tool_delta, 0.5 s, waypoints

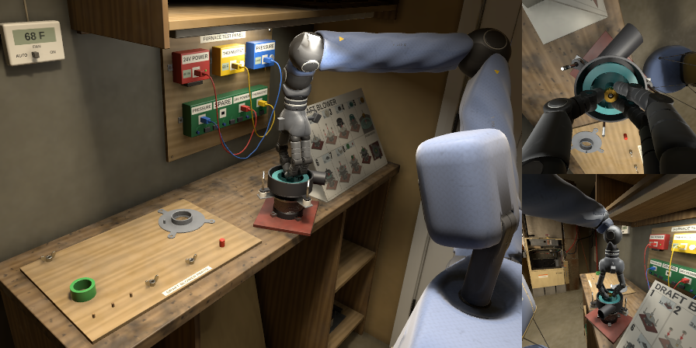R 102 506 1127, 0 100 0, 46 0 -89, 11, tips 0 -18 177, 15 17 178, -15 15 178. Base. Camera 654, 2 42 91, 100 -4 0

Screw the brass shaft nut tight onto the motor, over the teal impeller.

R502501500500500608489t500511496i500492497m500490496 B500500500
